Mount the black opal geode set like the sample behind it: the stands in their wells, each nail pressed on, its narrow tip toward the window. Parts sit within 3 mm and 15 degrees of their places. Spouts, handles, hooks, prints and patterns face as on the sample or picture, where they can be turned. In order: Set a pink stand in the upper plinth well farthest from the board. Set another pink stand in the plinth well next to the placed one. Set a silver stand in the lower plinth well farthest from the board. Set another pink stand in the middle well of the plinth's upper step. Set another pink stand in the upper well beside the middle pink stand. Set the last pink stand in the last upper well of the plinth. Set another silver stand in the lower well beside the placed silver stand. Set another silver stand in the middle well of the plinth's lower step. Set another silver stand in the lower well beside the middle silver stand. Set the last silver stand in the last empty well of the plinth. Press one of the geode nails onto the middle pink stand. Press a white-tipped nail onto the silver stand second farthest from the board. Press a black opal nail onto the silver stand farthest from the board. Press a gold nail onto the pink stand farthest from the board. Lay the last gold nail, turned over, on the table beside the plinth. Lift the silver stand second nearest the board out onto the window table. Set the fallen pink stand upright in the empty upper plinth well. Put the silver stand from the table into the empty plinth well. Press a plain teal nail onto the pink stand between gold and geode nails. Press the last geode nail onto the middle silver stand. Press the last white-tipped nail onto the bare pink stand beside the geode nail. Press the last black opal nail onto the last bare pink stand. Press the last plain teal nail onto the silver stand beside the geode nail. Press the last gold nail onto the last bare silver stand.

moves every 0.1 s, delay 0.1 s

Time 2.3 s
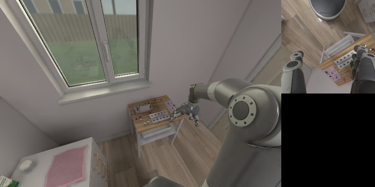C538 R581651358500600500406500535152t500408676i530590678m500590678r470590678e557535274

hold
B501500495
B505500481
R501500500 B510500463
B514499448
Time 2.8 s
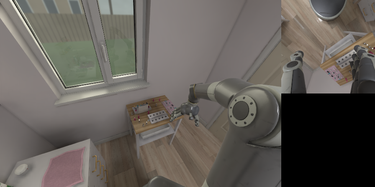C538 R581651358500600500406500535152t500408676i530590678m500590678r470590678e556535274

R502501500 B516499439
R502500499 B516499438
B516499441
B514499449
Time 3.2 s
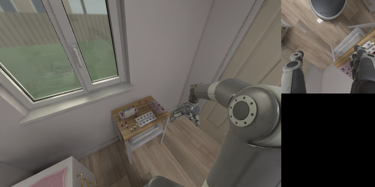C538 R582651357500600500406500535152t500408676i530590678m500590678r470590678e557535274

B510500463
R499500500 B505500481
B506500495
R498499500 B517500500
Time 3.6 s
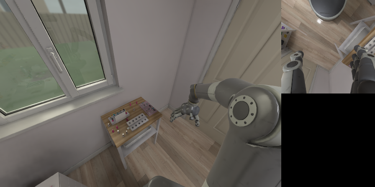C538 R582651358500600500406500535152t500408676i530590678m500590678r470590678e558535275

B533500501
B546500500
B552500500
B551500500
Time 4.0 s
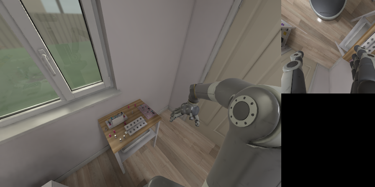C538 R581651357500600500406500535152t500408676i530590678m500590678r470590678e556535271

B543500500
B531500500
B515500500
R499499498 B504500504
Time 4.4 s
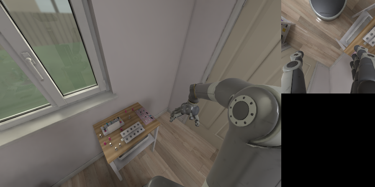C538 R581652357500600500406500535152t500408676i530590678m500590678r470590678e557535274

B503500513
B507500525
R499501502 B511500535
B514500545
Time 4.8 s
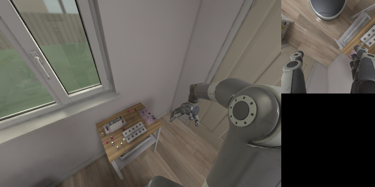C538 R581652358500600500406500535152t500408676i530590678m500590678r470590678e557535274

B516501554
B519501562
R499500501 B521501567
B523501573
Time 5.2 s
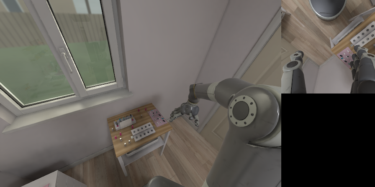C538 R581651358500600500406500535152t500408676i530590678m500590678r470590678e558535273

B524502577
B524502578
B524502578
B524502576
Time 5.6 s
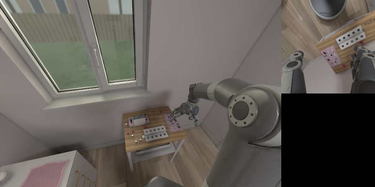C538 R581651358500600500406500535152t500408676i530590678m500590678r470590678e557535274

B523502574
B522502569
B520501563
B517501555
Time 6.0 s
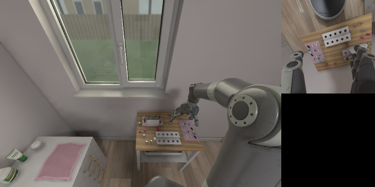C538 R581651358500600500406500535152t500408676i530590678m500590678r470590678e557535274

B515501548
B512501539
R501500500 B509501529
B505501518
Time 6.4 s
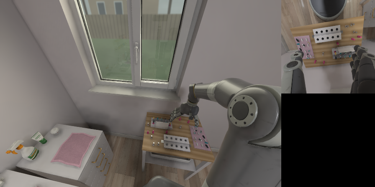C538 R581651358500600500406500535152t500408676i530590678m500590678r470590678e557535274

hold
R501500499
hold
hold
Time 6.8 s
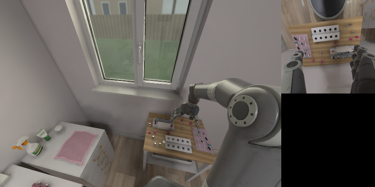C538 R581651358500600500406500535152t500408676i530590678m500590678r470590678e557535275

R500500500
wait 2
Ri500502499r500502499 B500500500
Ri500511495r500511495
Ri500517491r500517491
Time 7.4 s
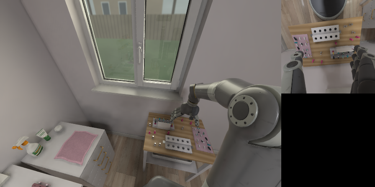C538 R581651358500600500406500535152t500408676i530593677m500590678r470593677e557535274

Ri500523487r500523487
Ri500521487r500521487
Ri500519487r500519487
hold
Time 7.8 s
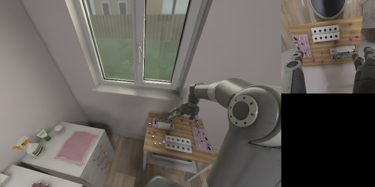C538 R581651358500600500406500535152t500407676i530619662m500590678r470619662e557535274

hold
Ri500502498r500502498
R499497501500499500500t500509500m500492500
R497490504500497500500t500512500m500488500
R491488512501491502500t500511500m500489500
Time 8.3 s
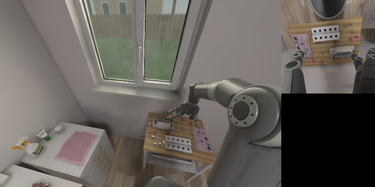C538 R581649358500600500406500533145t500414677i530622659m500583679r470622659e557534274

R483493523501483503500t500509499m500490499
R480506529500480503500t500508499m500489499
R481521526500482503500t500507500m500489500
R485537518501487503500t500507500m500488500
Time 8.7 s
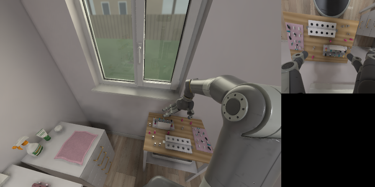C538 R572654370495600500400495505119t500425676i530622659m500568678r470622659e559538282

R491550508501493502500t500507500m500487500
R494559502t500507500m500488500
R496562500t500508499m500488500
R496561499t500508499m500488500
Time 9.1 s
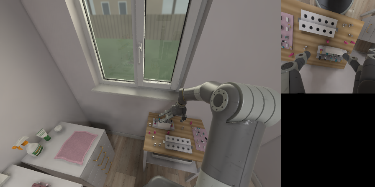C538 R569679372494600499400494501097t500433676i530622659m500553678r470622659e563546295

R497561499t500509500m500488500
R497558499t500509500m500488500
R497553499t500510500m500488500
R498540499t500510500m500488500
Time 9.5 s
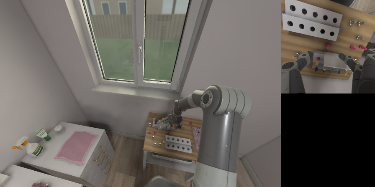C538 R568703371493600499400493501073t500443676i530622659m500539678r470622659e566557308

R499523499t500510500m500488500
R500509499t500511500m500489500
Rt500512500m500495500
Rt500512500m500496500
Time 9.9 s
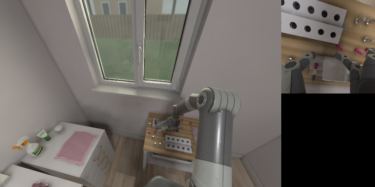C538 R568707371494600500400494501050t500455676i530622659m500529678r470622659e567560311

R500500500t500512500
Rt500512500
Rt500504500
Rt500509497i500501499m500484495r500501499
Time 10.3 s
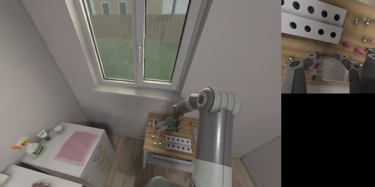C538 R568707371494600500400494501038t500466676i530622659m500527678r470622659e567560311

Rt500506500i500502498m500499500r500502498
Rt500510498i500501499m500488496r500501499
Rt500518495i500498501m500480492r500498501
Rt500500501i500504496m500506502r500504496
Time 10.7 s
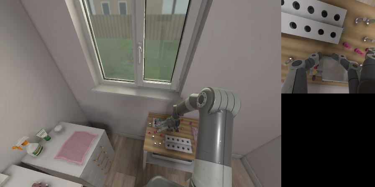C538 R568707371494600500400494501007t500478673i530619662m500509672r470619662e567560311

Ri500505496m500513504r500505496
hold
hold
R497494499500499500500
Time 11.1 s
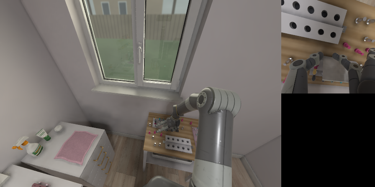C538 R568707371494600500400494501031t500472676i530624657m500526678r470624657e567560311

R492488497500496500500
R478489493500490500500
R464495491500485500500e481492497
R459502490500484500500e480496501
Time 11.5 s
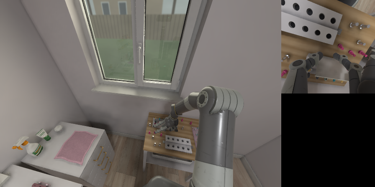C538 R558704369494600499401493487031t500471676i530625657m500526678r470625657e562557309

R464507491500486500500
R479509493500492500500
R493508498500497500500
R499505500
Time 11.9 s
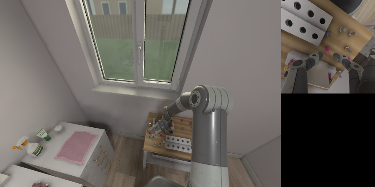C538 R548707366494600499404494474031t500471676i530625657m500526678r470625657e558557310

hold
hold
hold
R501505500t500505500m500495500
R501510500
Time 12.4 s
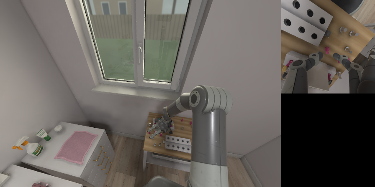C538 R548708366494600499404494474031t500472676i530625657m500526678r470625657e559558311

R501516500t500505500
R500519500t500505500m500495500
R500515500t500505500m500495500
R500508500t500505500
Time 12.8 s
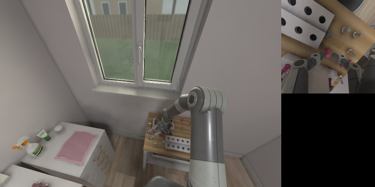C538 R549715366494600498404494474020t500477676i530625657m500520678r470625657e559563315

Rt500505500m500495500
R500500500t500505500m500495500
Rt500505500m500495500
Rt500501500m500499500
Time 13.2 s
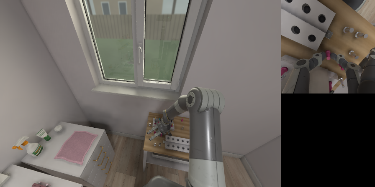C538 R549716366494600499404494474010t500483676i530625657m500516678r470625657e559563315

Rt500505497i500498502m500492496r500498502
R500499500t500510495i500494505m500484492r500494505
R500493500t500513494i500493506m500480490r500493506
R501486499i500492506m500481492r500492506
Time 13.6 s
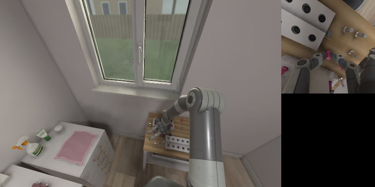C538 R549715366494600499404494474007t500484675i530620661m500514677r470620661e559562314

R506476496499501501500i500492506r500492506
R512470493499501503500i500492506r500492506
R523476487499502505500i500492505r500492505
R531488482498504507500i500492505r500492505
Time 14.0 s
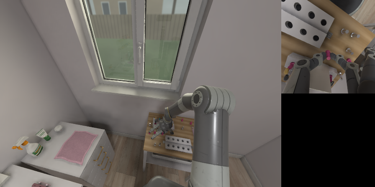C538 R552705364491600498404491475007t500484675i530612667m500514677r470612667e565555306

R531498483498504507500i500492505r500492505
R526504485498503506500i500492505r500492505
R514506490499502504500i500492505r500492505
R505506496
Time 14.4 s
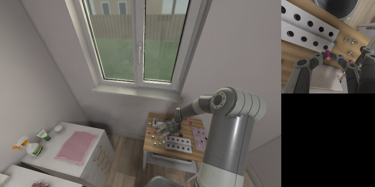C538 R564704357482598496404482480007t500484675i530603673m500514677r470603673e577556302

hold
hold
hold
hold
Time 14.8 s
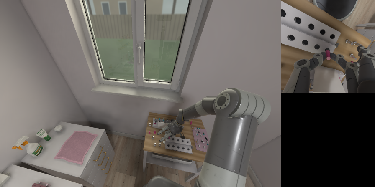C538 R565706356481598497404481480007t500484675i530598675m500514677r470598675e578556302

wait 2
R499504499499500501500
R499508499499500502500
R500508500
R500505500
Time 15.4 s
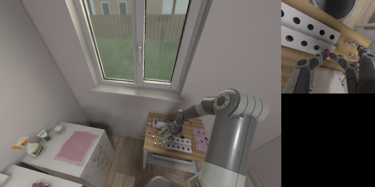C538 R564708356480598496404479481007t500484675i530598675m500514677r470598675e579558304

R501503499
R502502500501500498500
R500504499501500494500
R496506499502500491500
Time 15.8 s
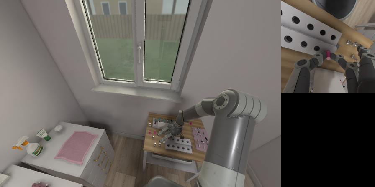C538 R564709356483599496403483480006t500484675i530598675m500514677r470598675e576558305

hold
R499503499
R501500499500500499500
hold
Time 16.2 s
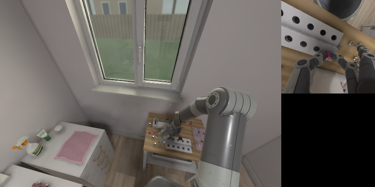C538 R564711356488599498403488480006t500485675i530598675m500514678r470598675e572557306

hold
R500500500t500508497i500500499m500485494r500501499
Rt500503499i500500499m500495498r500500499
Rt500499500i500501500m500501500r500500501
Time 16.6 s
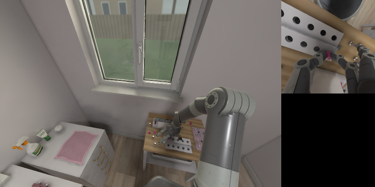C538 R564711356489599498403489480007t500484675i530598675m500514678r470598675e572557306

Rt500498500i500501500m500502500r500500501
Rt500496500m500503500r500499501
Rt500495500m500503500
Rt500488501i500512493m500510500r500515490
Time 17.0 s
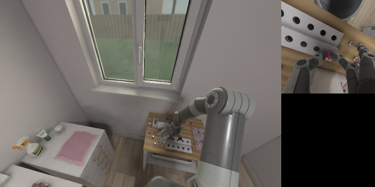C538 R564711356489599498403489480013t500482675i530599675m500518678r470594678e572557306

Rt500486501i500516490m500508500r500527482
Rt500486501i500515490r500524484
Rt500488501i500512491
R501500500t500490501i500512491r500506495
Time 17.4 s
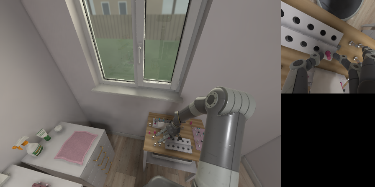C538 R564710356489599498403489480030t500472675i530613666m500526678r470616664e572557306

R501494500r500507494
R500486500i500506495
R495479502500502500500t500503501r500505496e491488489
R490478505500506500500t500506500e486487491
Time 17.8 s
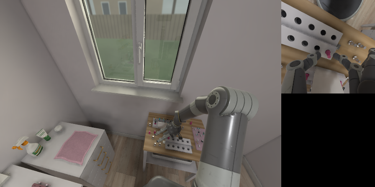C538 R563705356489599498402489482038t500464676i530624658m500526678r470624658e570554303

R479486512500513499500t500507500i500501499e479493499
R469495518500518499500e472499507
R461500521500522498500e467503511
R459500523500524498500e464504512
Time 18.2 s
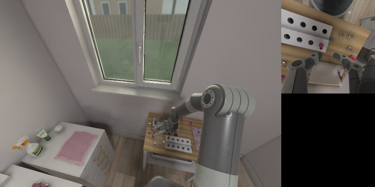C538 R553701362490600500401490502032t500470676i530625657m500526678r470624658e558552304

R460500522500524498500
R463501521500522498500
R472508515500516499500
R483515509500509499500
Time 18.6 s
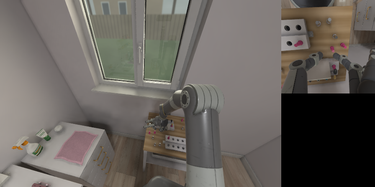C538 R535703372494600502408494538032t500471676i530625657m500526678r470624658e544556309

R493514505500504500500
R498509502
R500504500
hold
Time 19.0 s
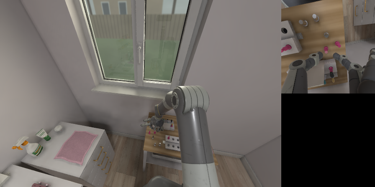C538 R533707373494600502409494542032t500471676i530625657m500526678r470624658e542559312

R500500499
hold
hold
R500500500
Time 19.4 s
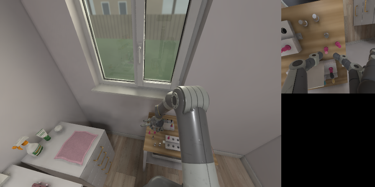C538 R533707373494600503409494541032t500471676i530625657m500526678r470624658e542559312

R501503500t500505500m500495500
R504507499
R504513498t500505500m500495500
R502518499t500505500m500495500
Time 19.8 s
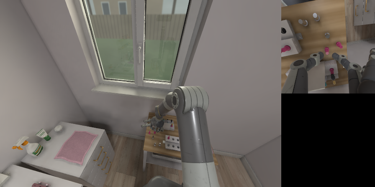C538 R534710373494600503409494541023t500475676i530625657m500522678r470624658e543561314

R500518500t500505500m500495500
R500511500t500505500m500495500
R501505500t500505500m500495500
Rt500505500m500495500
